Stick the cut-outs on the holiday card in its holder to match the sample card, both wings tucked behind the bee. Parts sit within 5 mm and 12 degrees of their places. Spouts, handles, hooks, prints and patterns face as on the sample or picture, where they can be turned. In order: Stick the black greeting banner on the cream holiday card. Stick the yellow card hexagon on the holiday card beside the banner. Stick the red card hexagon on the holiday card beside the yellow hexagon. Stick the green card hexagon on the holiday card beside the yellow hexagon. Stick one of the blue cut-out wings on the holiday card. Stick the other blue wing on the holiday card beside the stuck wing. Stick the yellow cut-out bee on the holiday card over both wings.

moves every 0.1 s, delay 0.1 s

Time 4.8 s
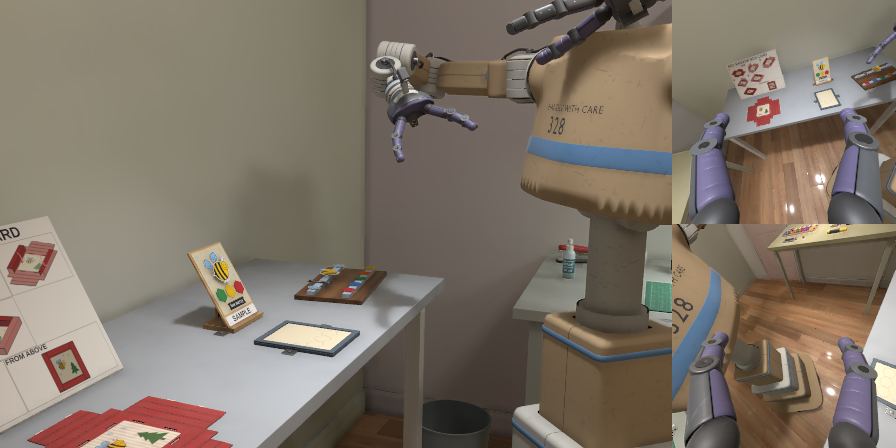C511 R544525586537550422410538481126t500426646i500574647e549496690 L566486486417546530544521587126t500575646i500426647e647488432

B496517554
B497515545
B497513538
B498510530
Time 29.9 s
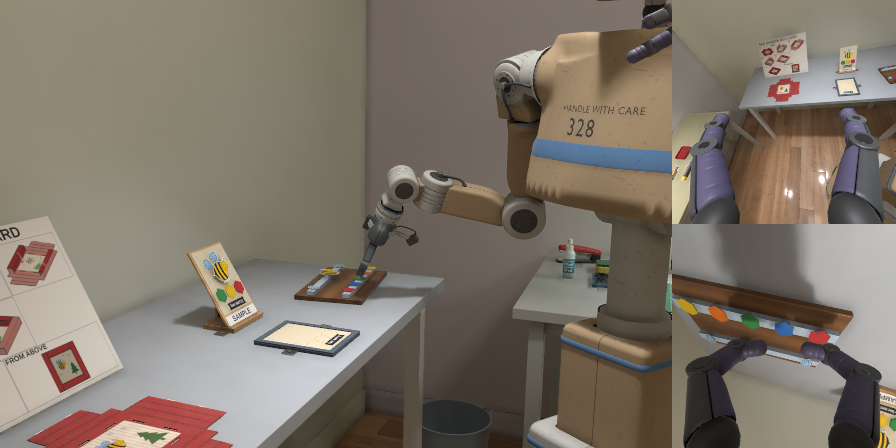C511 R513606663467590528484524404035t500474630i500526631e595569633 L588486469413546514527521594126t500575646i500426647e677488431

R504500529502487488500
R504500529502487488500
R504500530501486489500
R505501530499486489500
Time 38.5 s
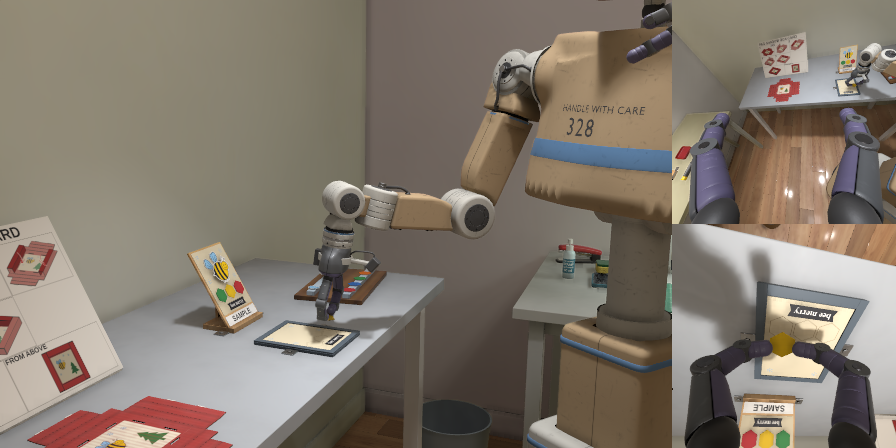C511 R493612587491600500468497405020t500480630i500516630e561562612 L588486469412546514527521594126t500575646i500426647e677488431

R497504487500507492500
R498504492500506494500
R499503497500503497500
R500501499500501499500
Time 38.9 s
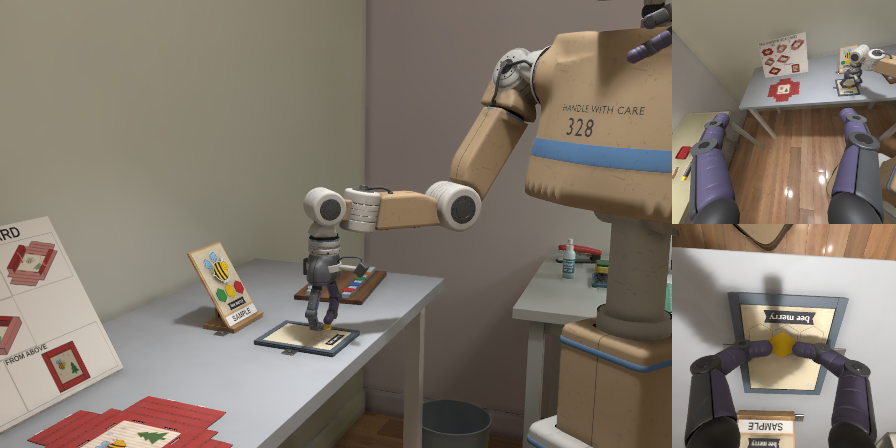C511 R492614582500600500460500408020t500480630i500516630e555558608 L588486469412546514527521594126t500575646i500426647e677488431

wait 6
R500499502
hold
R500499502
hold
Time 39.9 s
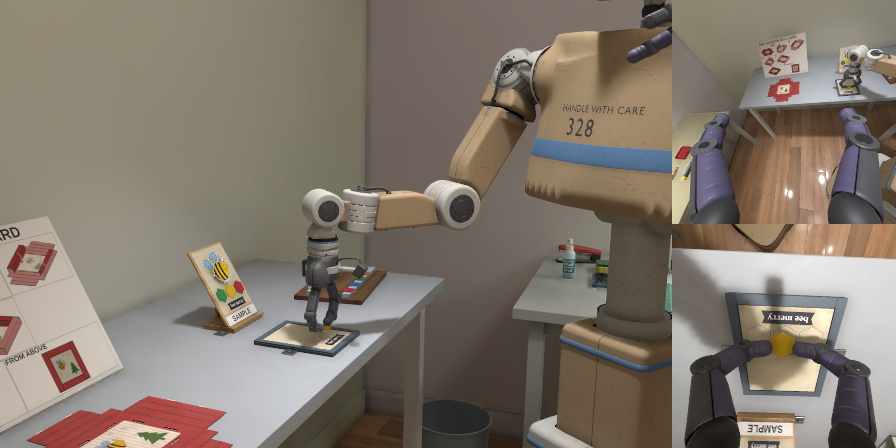C511 R492615582500600500460500408020t500480630i500516630e555558608 L588486469412546514527521594126t500575646i500426647e677488431

hold
R500503500500501500500
R500507499500502500500
R500508499
R501507500
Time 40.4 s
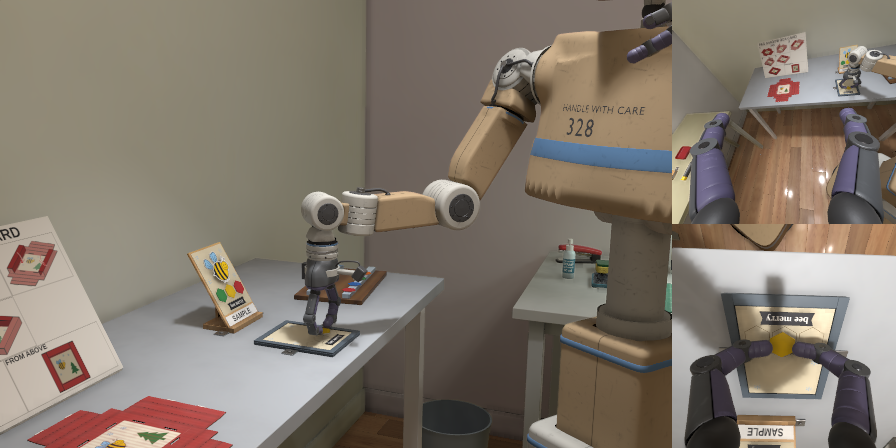C511 R491616582500600501459501409020t500480630i500516630e555558607 L588486469412546514527521594126t500575646i500426647e677488431

R500505501
R501504502
hold
hold
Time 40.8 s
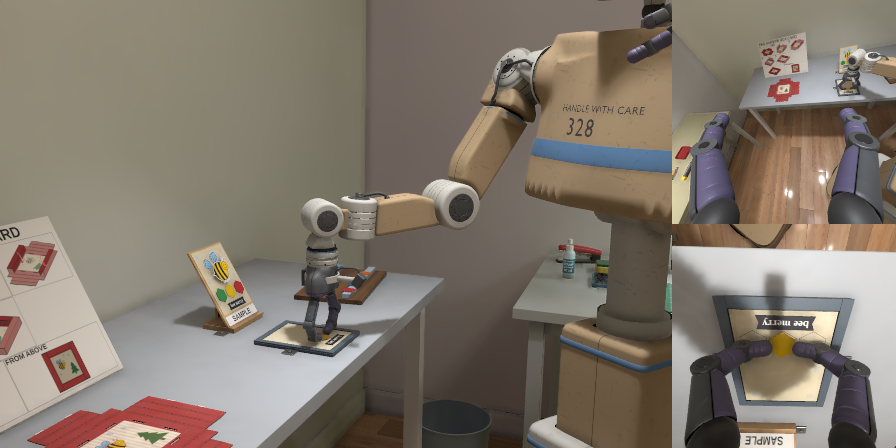C511 R491619582500600501458500409021t500480630i500517630e555558607 L588486469412546514527521594126t500575646i500426647e677488431

hold
Ri500499500
Rt500500501i500499500
Rt500498500i500502500
Rt500495500i500505500
Rt500493500i500508500
Rt500493501i500510501
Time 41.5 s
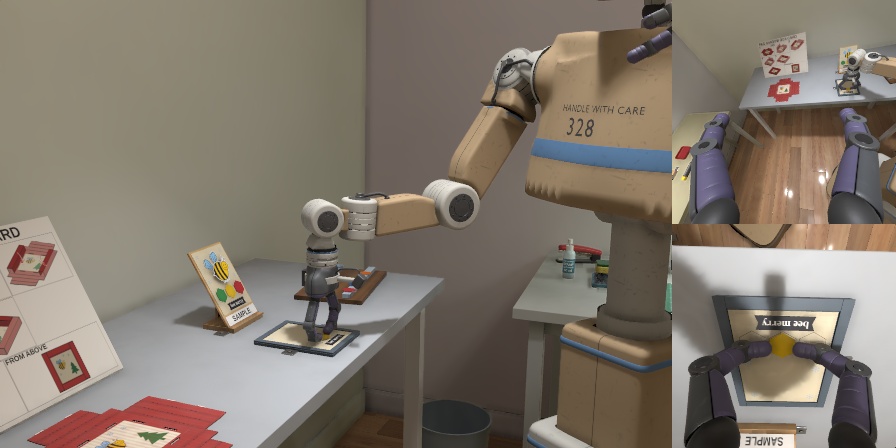C511 R491619582500600501458501409022t500479628i500517629e555558607 L588486469413546514527521594126t500575646i500426647e677488431

Ri500507501
Rt500500501
hold
Ri500501501
Rt500501501
hold
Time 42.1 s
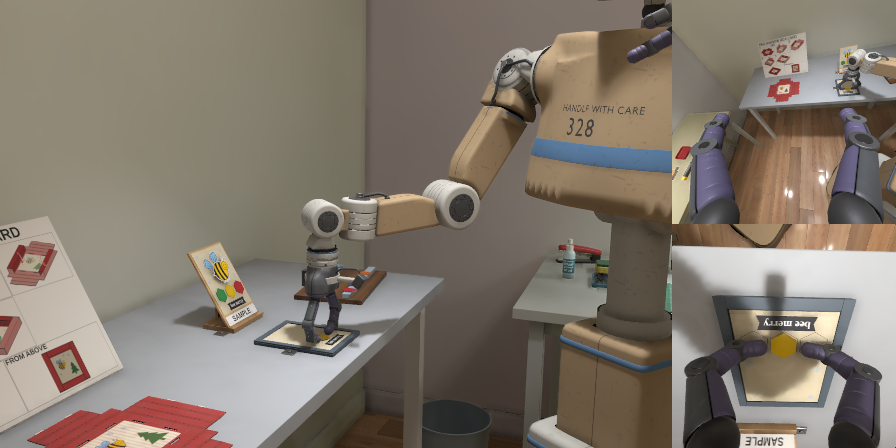C511 R491619582500600501458501409035t500475630i500526630e555558607 L588486469412546514527521594126t500575646i500426647e677488431

Rt500501500
hold
R500498501t500499500i500501500
R500496501t500497500i500503500
R500492501t500496500
R501489503499500502500
R503488506499499505500t500499500
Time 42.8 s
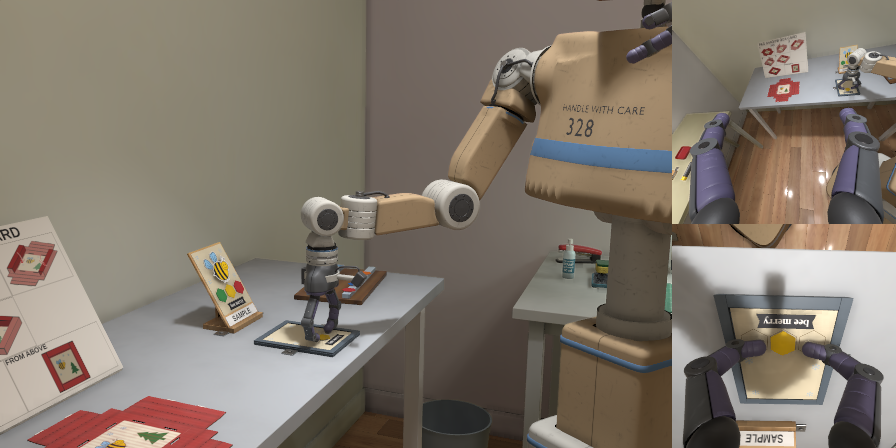C511 R491618582500600500458500409039t500472630i500528630e555558607 L588486469413546514527521594126t500575646i500426647e677488431

R504487511499499509500
R506485519499499513500
R508484526499498516500
R509486532500498517500
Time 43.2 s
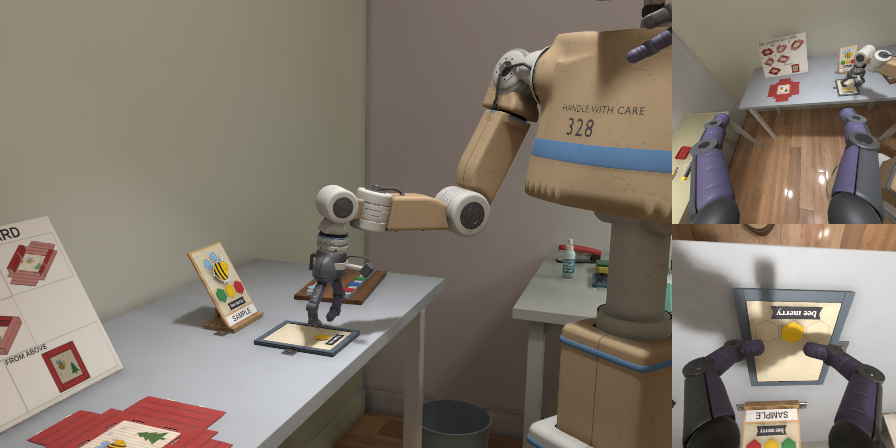C511 R493611588483599499461492408041t500471630i500528630e567565616 L588486469412546515527521594126t500575646i500426647e677488431

R509488536502498517500
R509489538504499518500
R509491538505499517500
R509494538506499515500
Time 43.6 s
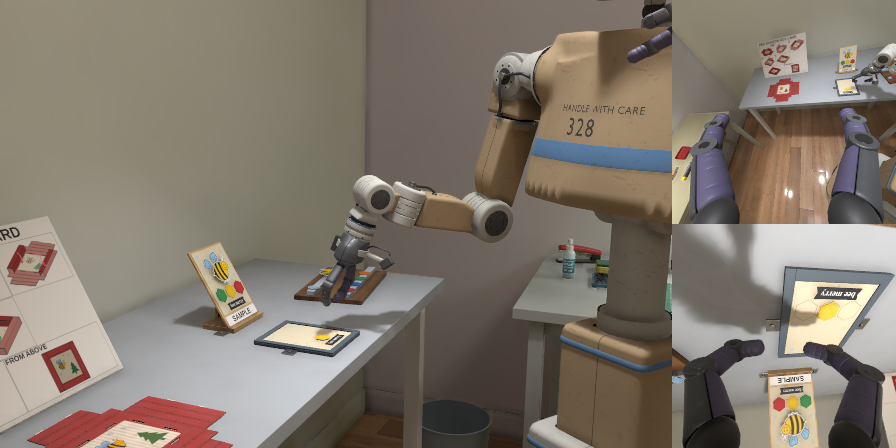C511 R496606603458591502466486407041t500471630i500528630e581567636 L588486469413546515527521594126t500575646i500426647e677488431

R509496537507499511500
R509498537507500504500
R507499537506500497500
R506500537505500490500
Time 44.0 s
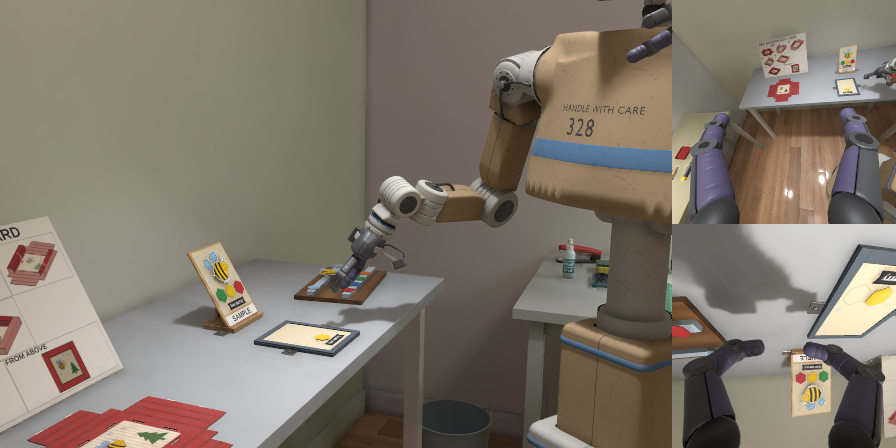C511 R499605619448585510468492406041t500471630i500528630e587564649 L588486469413546514527521594126t500575646i500426647e677488431

R507502538503500485500
R507504538501500483500
R507506538500499481500e476503471
R507506538498499481500e469499486
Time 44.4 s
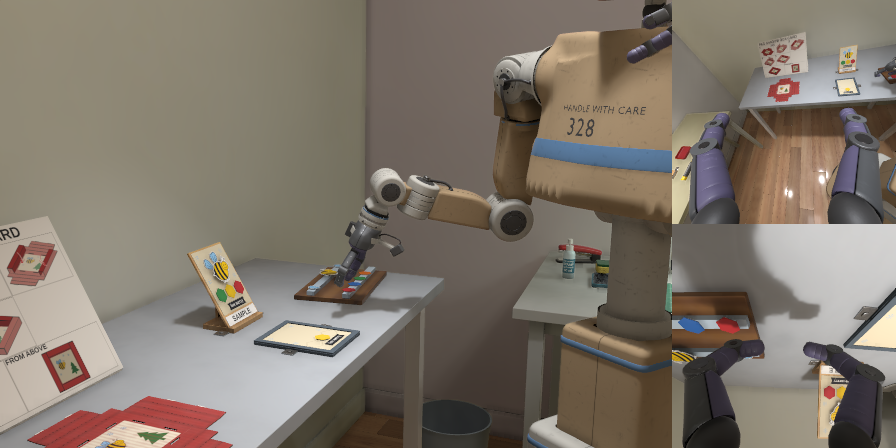C511 R502606636467594512468501405041t500471630i500528630e585569629 L588486469413546514527521594126t500575646i500426647e677488431

R506505535496499482500e466496495
R505505529494498483500e465493502
R503505522494498485500e469492506
R502505514495499489500
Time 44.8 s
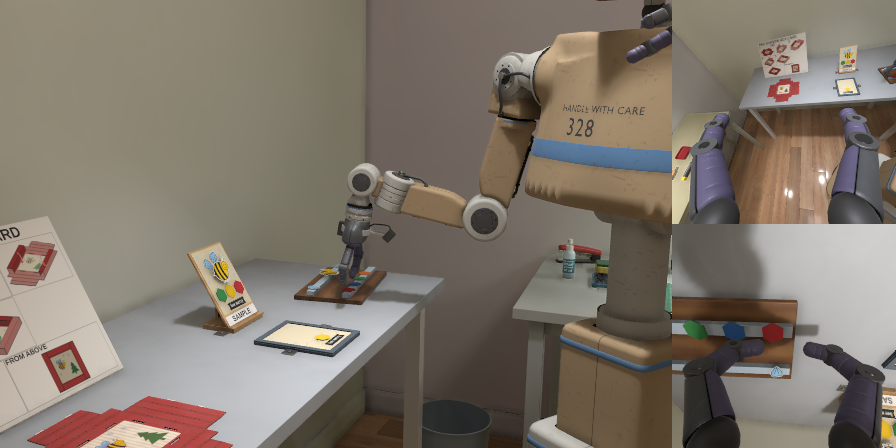C511 R505609649492600504472502404041t500471630i500528630e572567628 L588486469412546514527521594126t500575646i500426647e677488431

R502503507497499494500
hold
R501499501500500499500
R501499500
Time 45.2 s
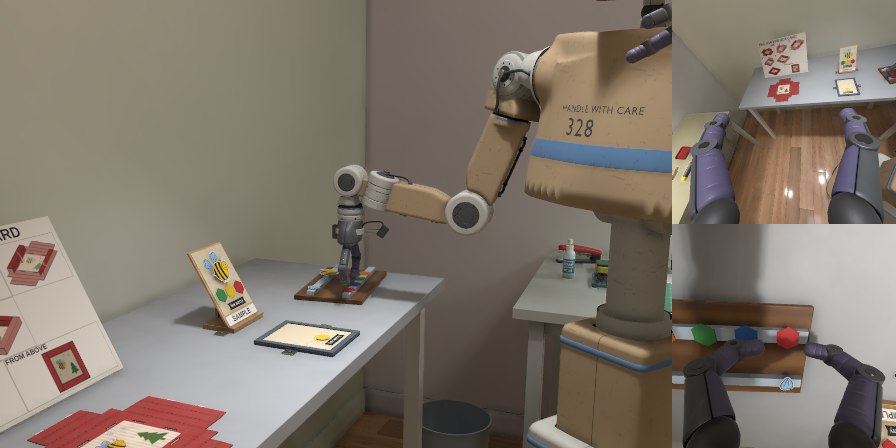C511 R506611652500600500473500404041t500471630i500528630e568565630 L588486469413546514527521594126t500575646i500426647e677488431

hold
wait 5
R501499500
hold
hold
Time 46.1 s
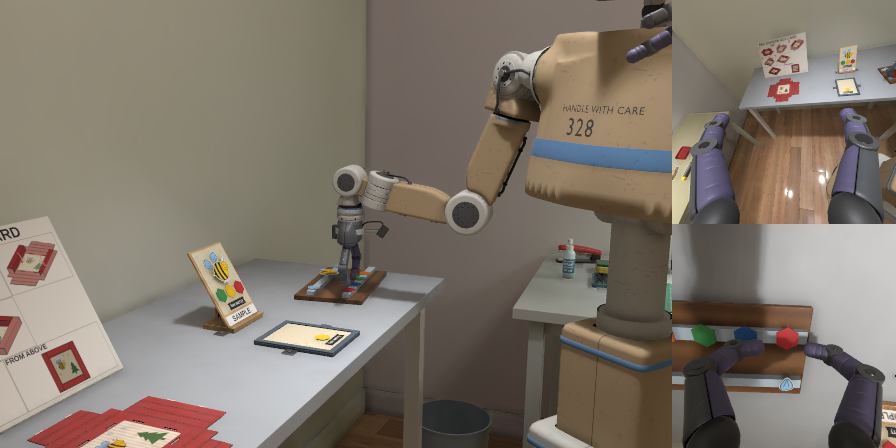C511 R506611651500600500473500404041t500471630i500528630e568565629 L588486469413546514527521594126t500575646i500426647e677488431

R500504499t500506500i500495500
R499510497
R500510498i500495500
R501507500t500502500i500495500
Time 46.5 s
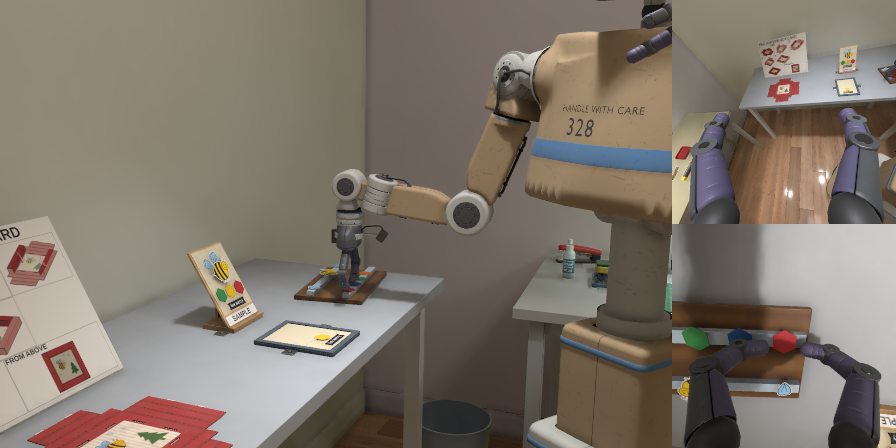C511 R505614650501600500473501404031t500477630i500524630e569566629 L588486469413546514527521594126t500575646i500426647e677488431

R501503500i500495500
Rt500502500i500495500
Rt500503500i500495500
Rt500504500i500495500
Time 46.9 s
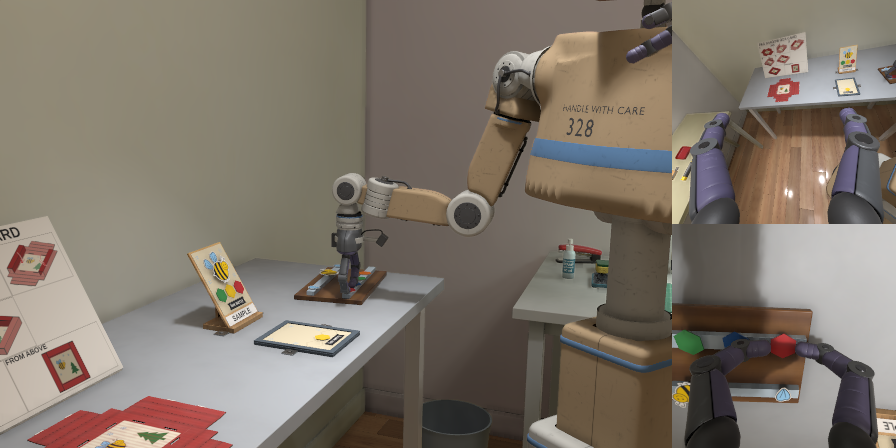C511 R506615650500600500473501404023t500479630i500518630e569566629 L588486469413546514527521594126t500575646i500426647e677488431

Rt500504500i500495500
Rt500499499i500499499
Rt500500498i500497498
hold
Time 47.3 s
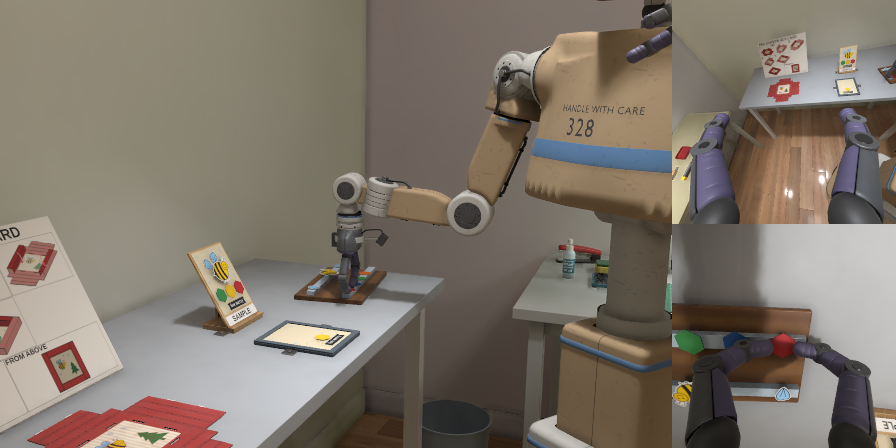C511 R505615650500600500473500404021t500480630i500517630e569566629 L588486469413546514527521594126t500575646i500426647e677488431

Rt500502500i500496499
hold
hold
R501499501502500507500
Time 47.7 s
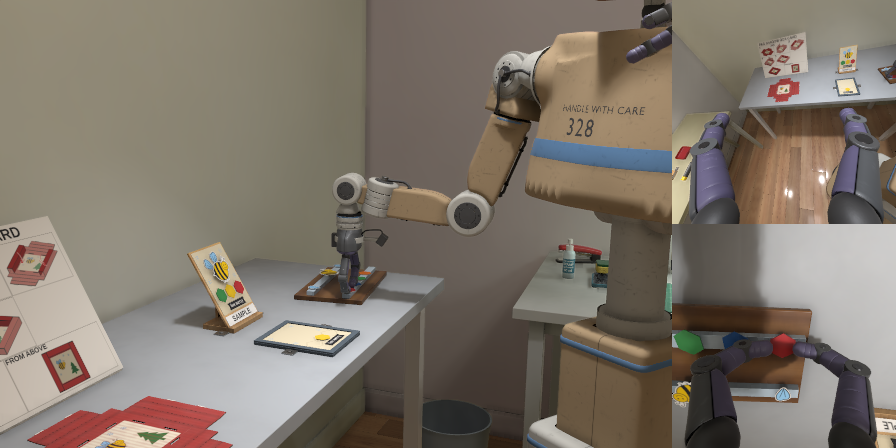C511 R505615650500600500473501404021t500480630i500517631e569566629 L588486469413546514527521594126t500575646i500426647e677488431

R501498501504500514500
R502496501504500514500
R502494500503500511500
R501493500502500509500
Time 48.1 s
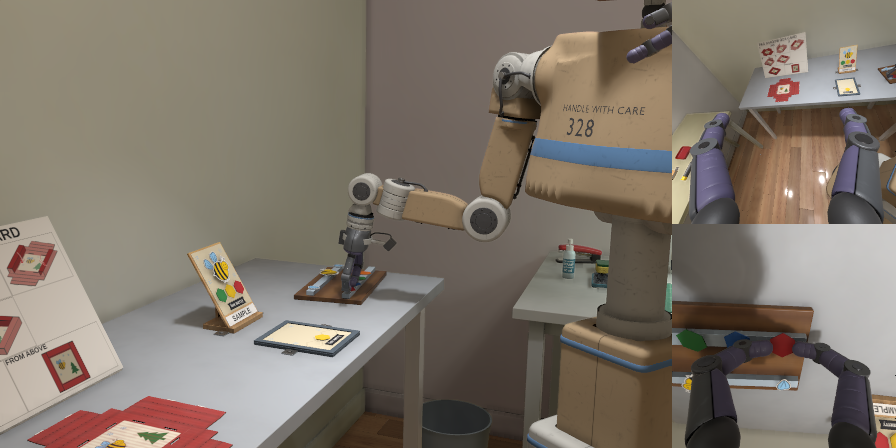C511 R505614650482598506473501404020t500480630i500517631e579568625 L588486469412546514527521594126t500575646i500426647e677488431

R501493500502500507500
R501495500501500504500
hold
hold
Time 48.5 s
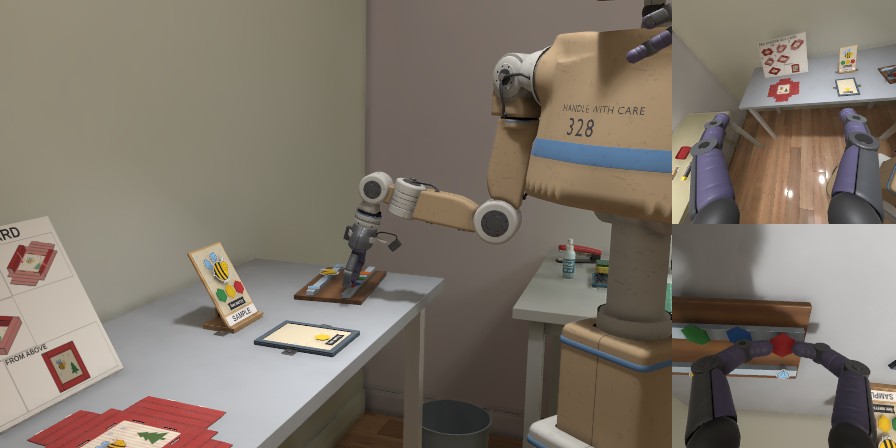C511 R505612650475597507473500404020t500480630i500517631e582569624 L588486469413546514527521594126t500575646i500426647e677488431

R500497499500502501500
R500495496500505503500
R500495492501508505500
R499495487500511507500
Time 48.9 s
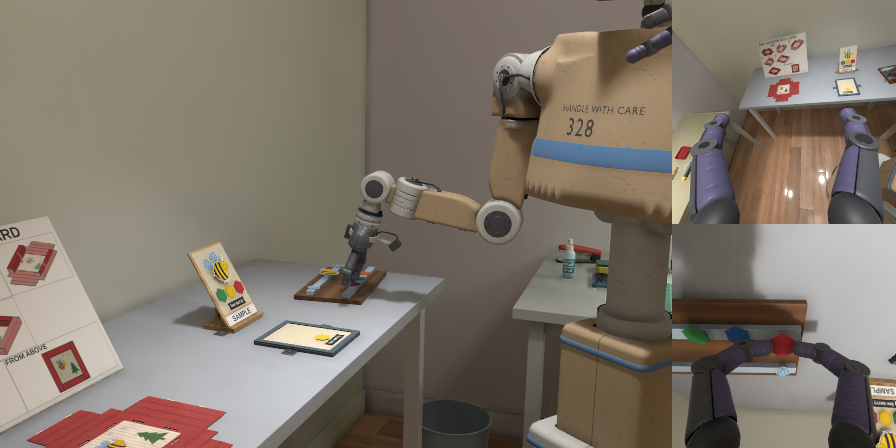C511 R505611649473596509468500405020t500480630i500517631e584569624 L588486469413546514527521594126t500575646i500426647e677488431

R498494483499513508500
R497494478498513509500
R497495475497512509500
R496495474496511509500
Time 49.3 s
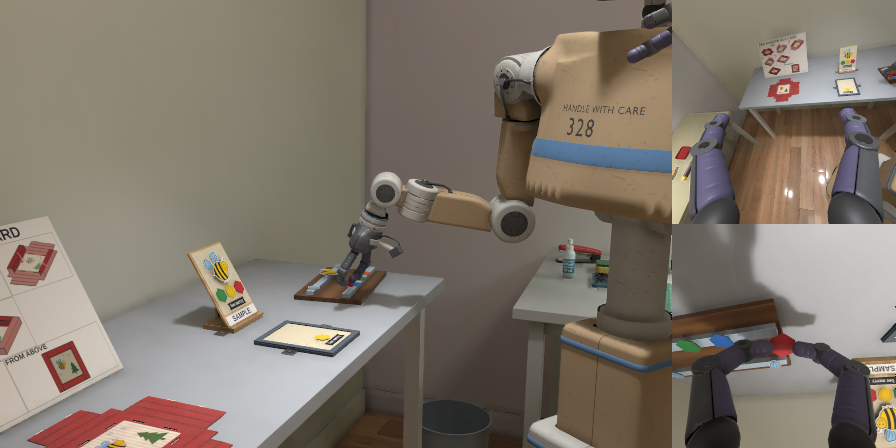C511 R503609639463592515449493414020t500480630i500517631e592568635 L588486469412546514527521594126t500575646i500426647e677488431

R496495474494511509500
R496496473493511509500
R497497473492510508500
R497497473490510507500
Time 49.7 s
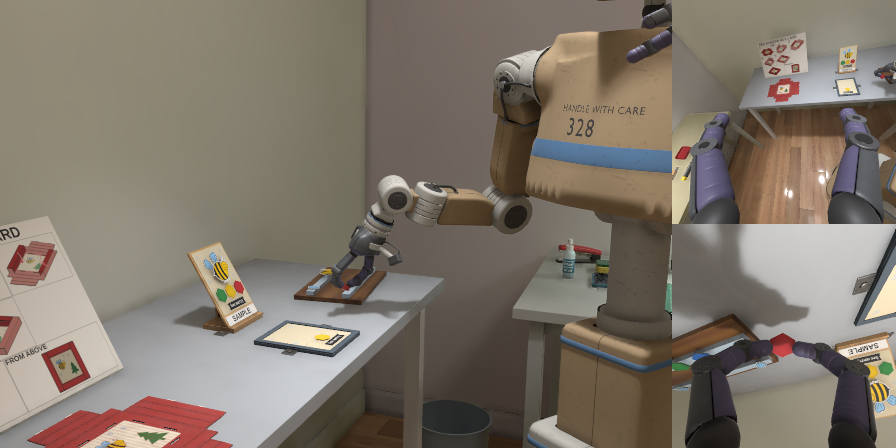C511 R501607627453587514437479425020t500480630i500517631e589565646 L588486469413546514527521594126t500575646i500426647e677488431

R497498473489510503500
R496498473489510499500
R495499473488511496500
R495501474489511493500
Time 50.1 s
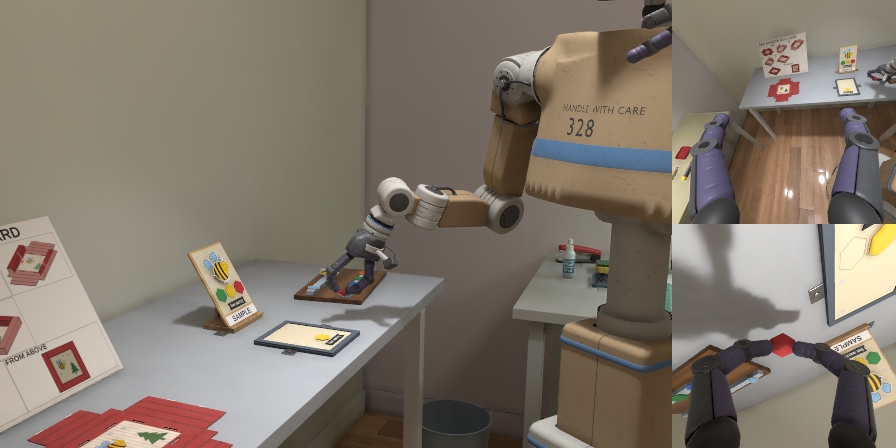C511 R499607615455589507426467441020t500480630i500517631e584567640 L588486469413546514527521594126t500575646i500426647e677488431

R495502474490511490500
R495502474491511488500
R494503474492512487500
R494504475494513487500
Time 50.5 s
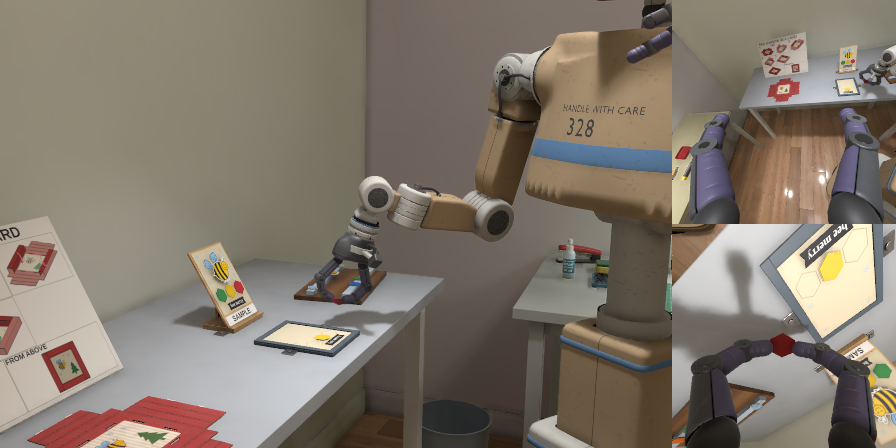C511 R498608604469595502414473457020t500480630i500517631e577568630 L588486469413546514527521594126t500575646i500426647e677488431

R495505475495513487500
R495506478496512488500
R496507481498513488500
R497507485499513488500
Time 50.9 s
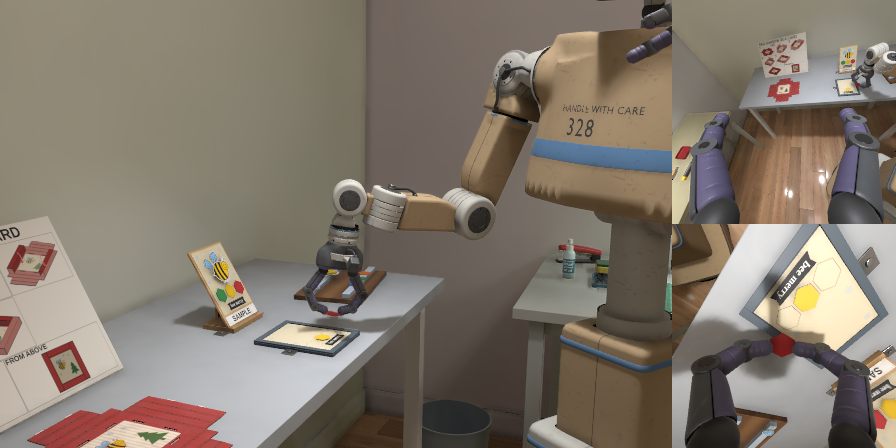C511 R495612592490600500403491479020t500480630i500517631e562563617 L588486469412546514527521594126t500575646i500426647e677488431

R498505491500509491500
R499504495500506494500
R500502499
hold
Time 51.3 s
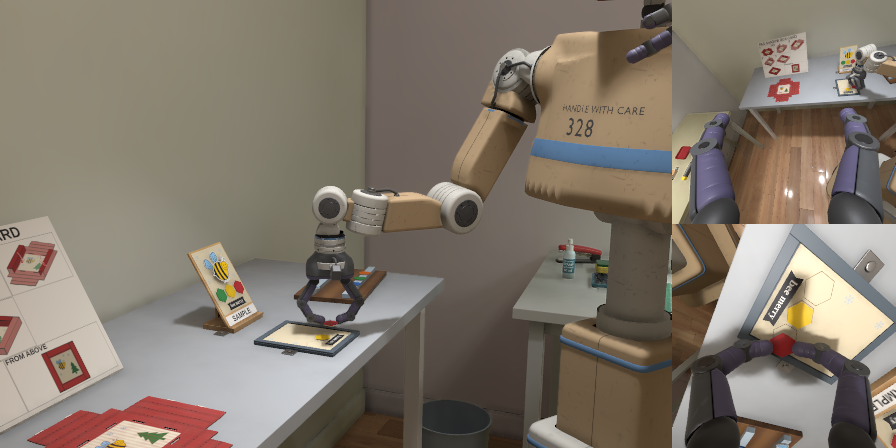C511 R495614589500600501401501489020t500480630i500517631e557560612 L588486469412546514527521594126t500575646i500426647e677488431

hold
hold
hold
R500504500
R499508499
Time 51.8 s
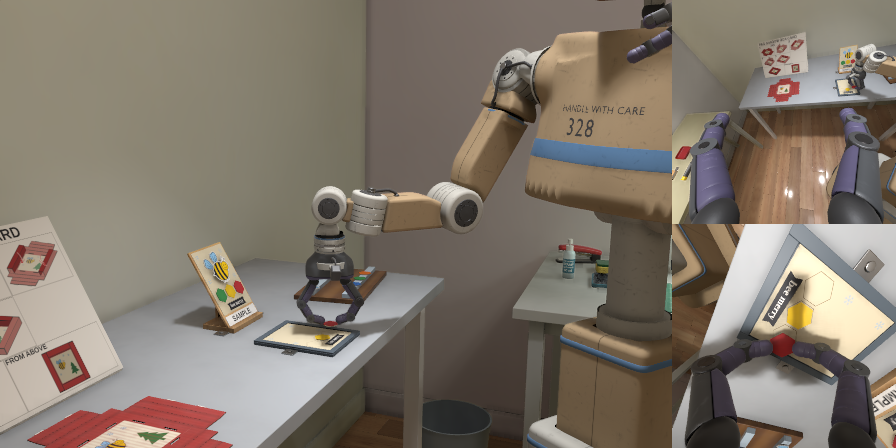C511 R495615589500600501401500489020t500480630i500517631e557560611 L588486469412546514527521594126t500575646i500426647e677488431

R499508500
R500507502
R501505502
R501503501
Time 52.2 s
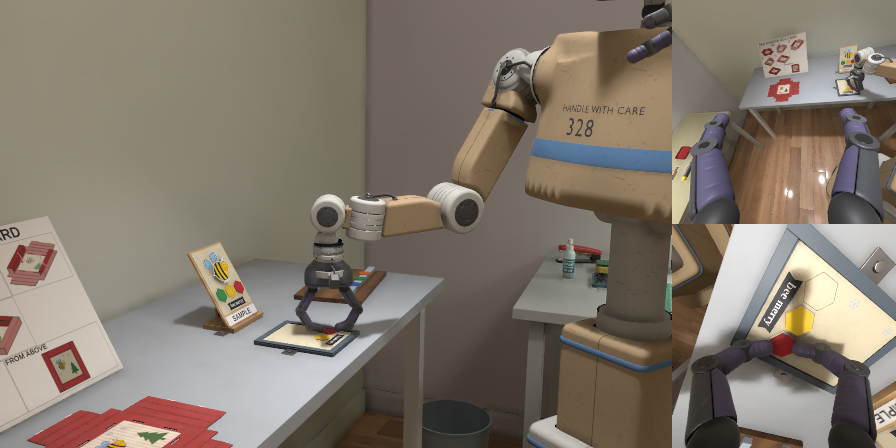C511 R494619589500600501401500489020t500480630i500517631e557560610 L588486469413546514527521594126t500575646i500426647e677488431

R501502501
hold
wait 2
Rt500501500i500499500
Rt500499500i500501500
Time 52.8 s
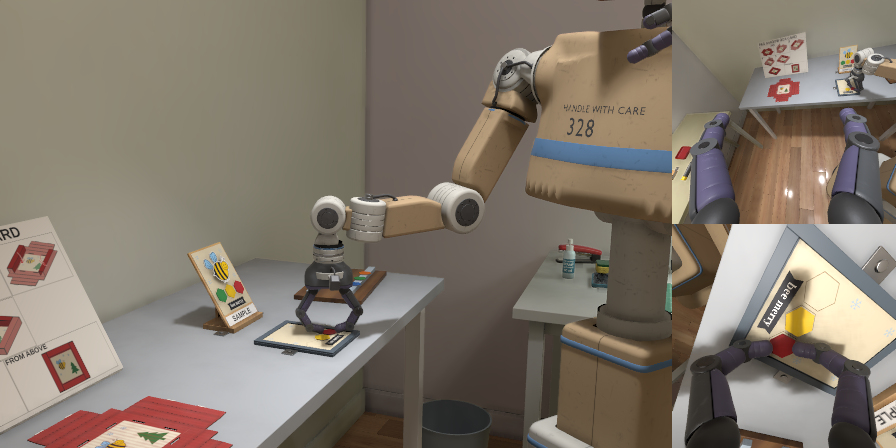C511 R494619589500600501401500489021t500480630i500517630e557560610 L588486469412546514527521594126t500575646i500426647e677488431

Rt500497500i500504500
R501501501t500494500i500506500
Rt500493501i500509501
Rt500496501i500509501
Ri500505501
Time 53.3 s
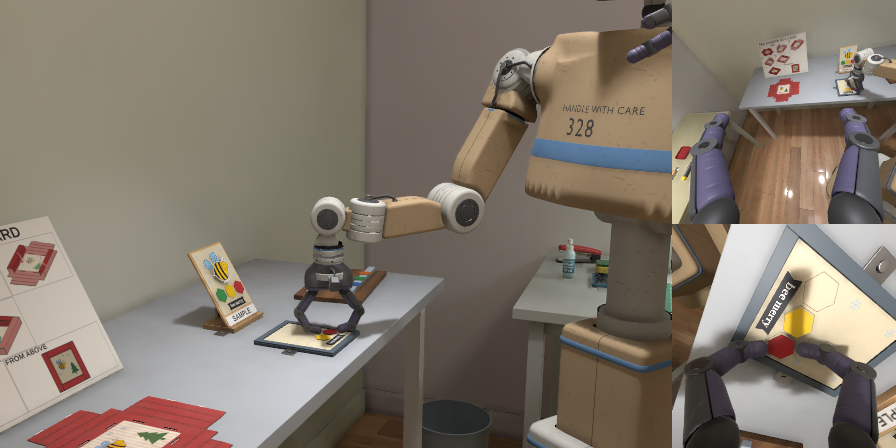C511 R494619589500600501401500489033t500474629i500523630e557560610 L588486469413546514527521594126t500575646i500426647e677488431

Ri500503501
Ri500502501
Rt500500501
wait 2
R500499501t500495501i500506501
R500498501
R501495501t500495501i500506501
